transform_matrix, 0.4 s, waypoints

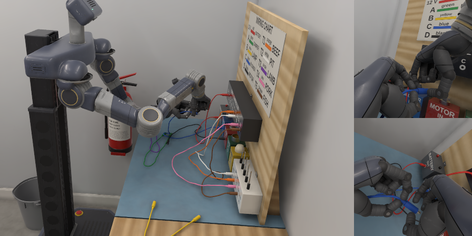R 560 64 160, -2 -3 -100, 39 92 -3, 10, tips 18 29 106, 18 64 108, 7 44 67, -10 41 58, -22 41 53. L 542 79 165, 95 -16 -26, -30 -71 -64, 0, tips 17 -36 106, 19 -52 108, 7 -44 65, -10 -41 57, -22 -41 52. Base. Camera 465 -1362 786, 0 91 -41, 100 3 7
right matrix: -0.921 0.388 -0.017 0.560 0.388 0.921 -0.027 0.064 0.005 -0.032 -0.999 0.160; gripper: 0.010; thumb: 0.018 0.029 0.106; index: 0.018 0.064 0.108; middle: 0.007 0.044 0.067; ring: -0.010 0.041 0.058; little: -0.022 0.041 0.053
left matrix: 0.081 -0.298 0.951 0.542 -0.688 -0.707 -0.163 0.079 0.721 -0.641 -0.262 0.165; gripper: 0.000; thumb: 0.017 -0.036 0.106; index: 0.019 -0.052 0.108; middle: 0.007 -0.044 0.065; ring: -0.010 -0.041 0.057; little: -0.022 -0.041 0.052
base: 0.000 0.000 0.000

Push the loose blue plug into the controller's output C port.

right matrix: -0.921 0.388 -0.017 0.560 0.389 0.921 -0.028 0.063 0.005 -0.032 -0.999 0.169; thumb: 0.018 0.030 0.106; index: 0.018 0.065 0.107; middle: 0.006 0.044 0.074; ring: -0.010 0.040 0.064; little: -0.022 0.040 0.058
left matrix: 0.081 -0.297 0.951 0.542 -0.688 -0.707 -0.163 0.079 0.721 -0.642 -0.262 0.165; thumb: 0.020 -0.055 0.095; index: 0.023 -0.036 0.096; middle: 0.007 -0.045 0.063; ring: -0.011 -0.042 0.056; little: -0.022 -0.041 0.051
